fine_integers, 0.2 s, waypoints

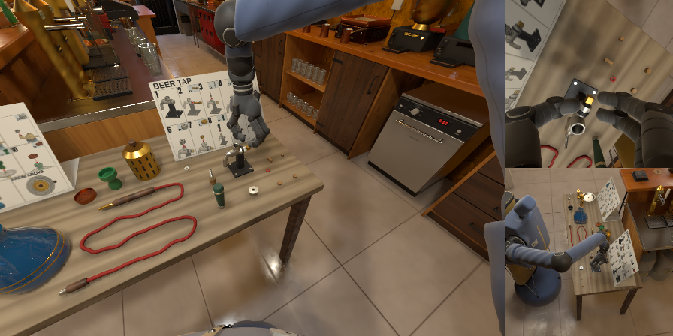R 694 39 111, -10 -6 -99, -55 -83 11, 25, tips 0 -25 158, 15 22 160, -15 23 160. Head 2 45. Camera 139 1 537, 71 3 -71, 4 -100 0
69396,3904,11087,29181,-8873,-1182,2486,0,-2487,15824,1517,2192,15973,-1517,2307,16050,381,7809

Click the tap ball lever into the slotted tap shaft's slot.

67232,6271,14328,29945,-9181,-65,2598,0,-2552,15835,1517,2242,15952,-1517,2389,16036,386,7812
